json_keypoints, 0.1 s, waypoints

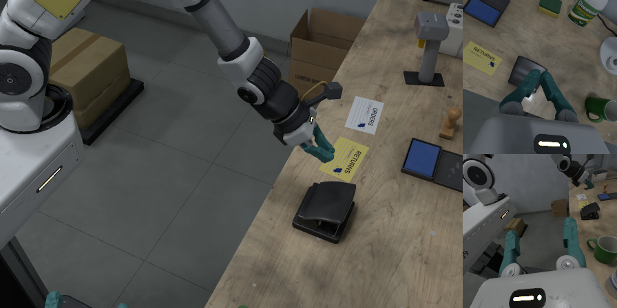R 376 -77 302, -27 96 -7, 96 27 0, 72. L 533 383 208, 68 13 -72, 22 -98 3, 0. Camera 650 -232 864, -30 60 -74, 89 45 -1
{"right": {"points": [407.9, -192.5, 310.1, 331.3, -89.7, 301.7, 419.9, -64.9, 301.5]}, "left": {"points": [451.0, 367.7, 294.7, 534.7, 373.3, 208.4, 530.4, 392.8, 207.8]}}

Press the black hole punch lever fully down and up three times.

{"right": {"points": [407.5, -193.1, 310.1, 330.8, -90.3, 301.7, 419.4, -65.4, 301.7]}, "left": {"points": [491.5, 368.1, 253.6, 563.8, 384.1, 158.6, 556.6, 403.0, 158.4]}}
